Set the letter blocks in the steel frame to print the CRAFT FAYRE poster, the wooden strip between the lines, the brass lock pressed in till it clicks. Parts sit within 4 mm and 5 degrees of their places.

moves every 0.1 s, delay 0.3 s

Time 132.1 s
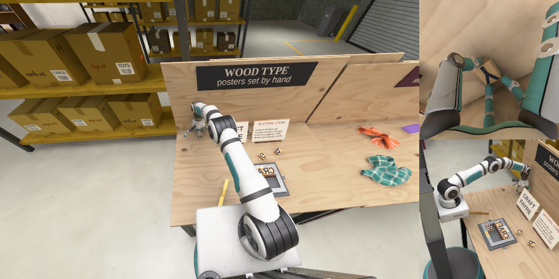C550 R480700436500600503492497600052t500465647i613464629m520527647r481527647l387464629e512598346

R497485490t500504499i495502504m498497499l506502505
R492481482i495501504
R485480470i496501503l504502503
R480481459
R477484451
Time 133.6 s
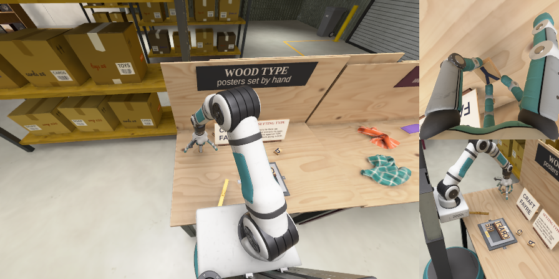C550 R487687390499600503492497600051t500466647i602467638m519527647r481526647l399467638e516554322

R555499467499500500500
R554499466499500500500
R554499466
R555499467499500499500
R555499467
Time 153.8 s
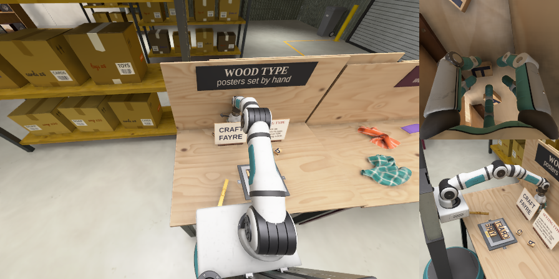C550 R545695442500600500592500539056t500463646i534489646m521529647r479529646l466489646e543590349

R500500498500490500500t500504500i496501500m497496500r503496500l504501500
R501501496500480500500t500504500m497496500
R501501496500473500500t500504500i496501500m497496500r503496500l504501500
R501502496500472500500t500504500i496501500m497496500r503496500l504501500
R501501496500476500500t500504500r502497500
R501500497500485500500t500501500i499500500m499498499r501499499l501500500
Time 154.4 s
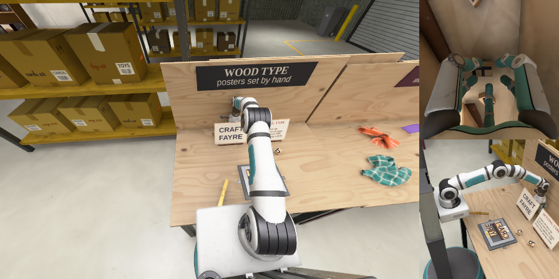C550 R545696441500600500581500558048t500467646i531490646m519526647r481526646l469490646e543589348

R501500498500493500500t500505498i492503497m494492496r505493497l508503497
Rt500500501i500500501m500499500r500499500l500500501
Rt500501500i499501500m499499500r501499500l501501500
R500498499500500500500t500506498i492503497m495494497r505494497l508503497
Rt500501500i499500500m500501500r500500501l501500500
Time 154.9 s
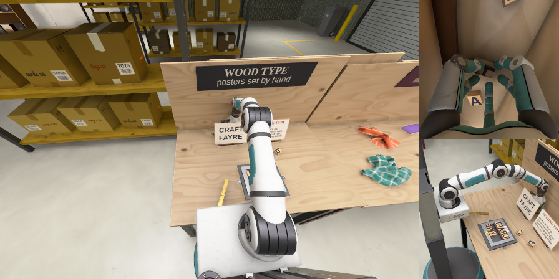C550 R545697440500600500560500580035t500473645i525492645m514519645r485520645l475492645e543589348

Rt500499501i502499501m502503501r498503501l498499501
R501499499
Rt500488501r496506501l494498501
Rt500489500m501501501r495506501l494498500
Rt500489500r496506501l494498500
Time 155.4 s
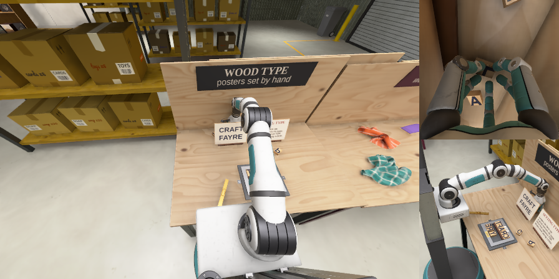C550 R545697440500600500560500580034t500474646i525492646m514520645r486520646l476492646e543589348

Rt500487500r497504500l493498500
Rt500488500l493498500
Rl492497500
Rl492497500
Rl491497500
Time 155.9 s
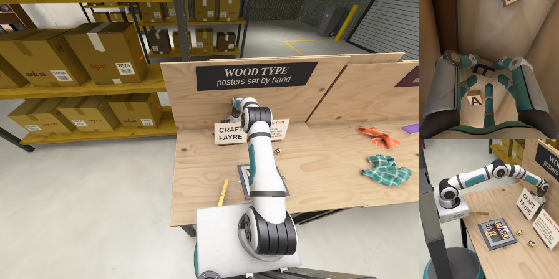C550 R545697440500600500560500580053t500457647i526491646m516522647r480528647l467489646e543589348

Rl492497500
hold
hold
R500501499
R500503499
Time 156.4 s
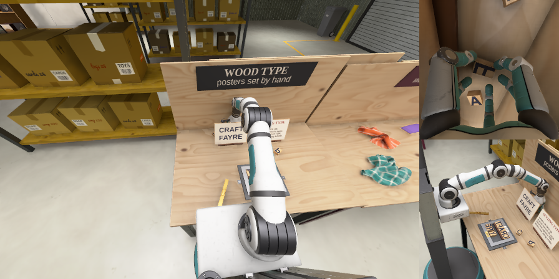C550 R545697440500600500560500580058t500451647i526491646m516522647r480528646l455485646e543589348

R501506499
R501509499
R501510499
R500508499
R500504499
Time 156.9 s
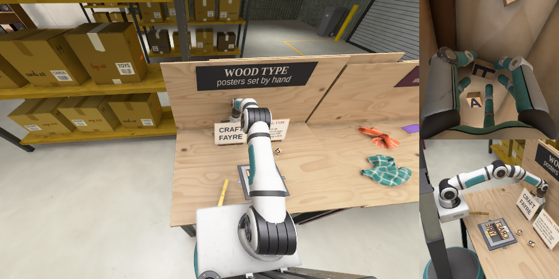C550 R545699440500600500560500580058t500451647i526491646m516522647r480528646l454485646e543590349

hold
hold
Rt500506500i497501500m499498500r501498500l502501501
Rt500503502r501498501
Rt500503502m498498500
Rt500503501i497501500m498498500r502498500l502501501
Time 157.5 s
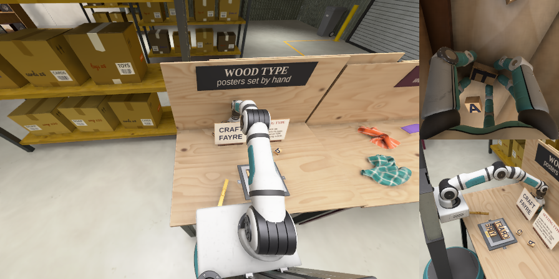C550 R545702440500600500560500580058t500451647i526491646m516522647r480528646l454485646e543592349

Rt500503501m498498500r502498500l502501501
Rt500503501i497501500m499498500l502501501
Rt500503501m498497500r501498500l502501501
Rt500504501i497501500r501498500l502501501
Rt500505500r501498500l502501501
Rt500506500r502498500l503501501
Rt500507499r502498500
